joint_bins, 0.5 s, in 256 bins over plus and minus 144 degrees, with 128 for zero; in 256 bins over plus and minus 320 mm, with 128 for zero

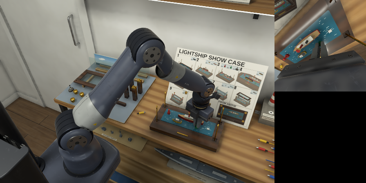R joints 40 53 77 0 50 -21, 451 -331 58, 0 0 -100, -33 -94 0, 7. Torso joints 575. Base. Camera -265 -458 877, 65 39 -66, 47 -88 -6

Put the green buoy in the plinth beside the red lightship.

128 128 128 128 128 156 12 128 128 128 128
